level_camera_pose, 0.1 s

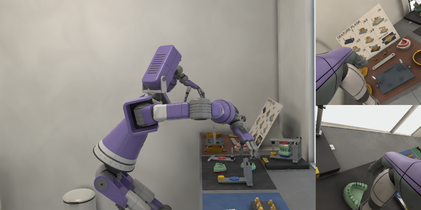R 413 479 1654, 0 100 0, 45 -1 -89, 85, tips 15 -3 124, 21 97 126, 4 97 125, -13 97 121. L 224 266 2284, 0 100 0, -99 0 11, 96, tips 15 12 123, 21 -106 124, 4 -106 125, -13 -107 122. Base. Camera 558, -1 12 99, 100 6 0
R603620663500600500545499411085t500500500i500500500m500500500r500500500 L556567821500600500401500511096t500500500i500500500m500500500r500500500 B500500500

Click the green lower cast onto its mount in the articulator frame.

R603621663500600500545499411085t500501500
